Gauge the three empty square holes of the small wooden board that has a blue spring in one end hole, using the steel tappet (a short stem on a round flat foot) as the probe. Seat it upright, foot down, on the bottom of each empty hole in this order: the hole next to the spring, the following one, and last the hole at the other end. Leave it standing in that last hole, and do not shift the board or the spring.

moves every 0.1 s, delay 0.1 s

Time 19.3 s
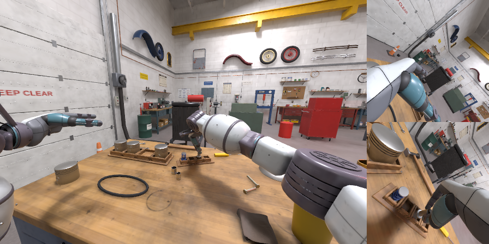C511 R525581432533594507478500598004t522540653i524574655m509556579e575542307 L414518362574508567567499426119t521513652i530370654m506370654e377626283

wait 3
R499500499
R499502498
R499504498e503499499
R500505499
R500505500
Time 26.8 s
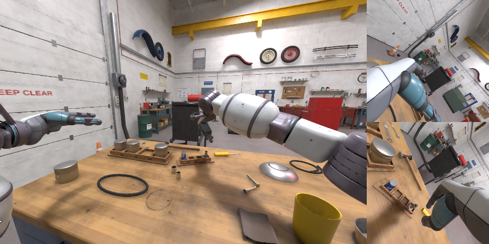C511 R537556418533594507479500598013t522534653i523582655m509554593e592530300 L414517362574508567567499426119t521513652i530370654m506370654e376625283

hold
hold
hold
hold
hold
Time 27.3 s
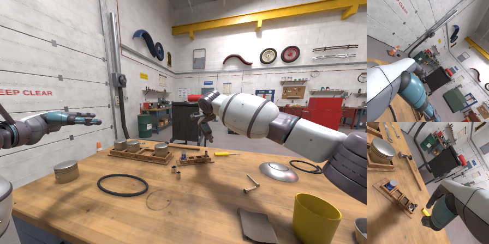C511 R537556418533594507479500598013t522534653i523582655m509554593e592530300 L414517362574508567567499426119t521513652i530370654m506370654e376625283

hold
hold
hold
hold
hold
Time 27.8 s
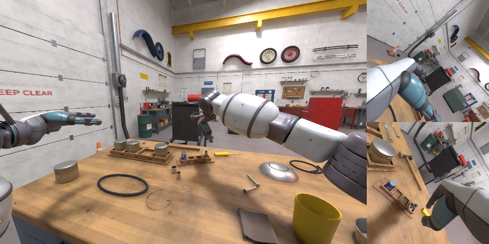C511 R537556418533594507479500598013t522534653i523582655m509554593e592530300 L414517362574508567567499426119t521513652i530370654m506370654e376625283

done
